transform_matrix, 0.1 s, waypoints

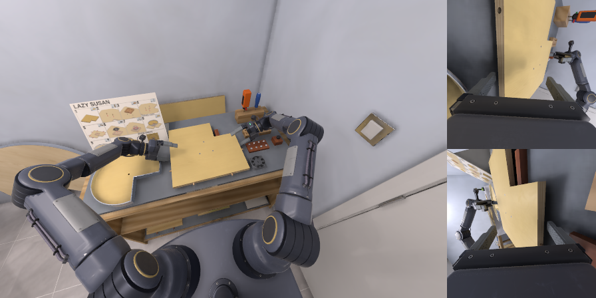R 591 -235 90, -3 88 -47, 1 -47 -88, 109. L 582 138 90, 2 -85 -53, 2 -53 85, 110. Base. Head -14 52. Camera 47 -18 740, 60 -15 -79, -24 -97 0
right matrix: 0.999 0.015 -0.029 0.591 0.032 -0.471 0.881 -0.235 0.000 -0.882 -0.472 0.090; gripper: 0.109
left matrix: 1.000 0.019 0.021 0.582 0.028 -0.527 -0.849 0.138 -0.005 0.850 -0.528 0.090; gripper: 0.110
base: 0.000 0.000 0.000
head: -0.243 0.906

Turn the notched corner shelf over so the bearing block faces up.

right matrix: 1.000 0.012 -0.020 0.591 0.024 -0.466 0.885 -0.220 0.002 -0.885 -0.466 0.084
left matrix: 1.000 0.009 0.023 0.583 0.024 -0.536 -0.844 0.126 0.005 0.844 -0.536 0.086
head: -0.238 0.907
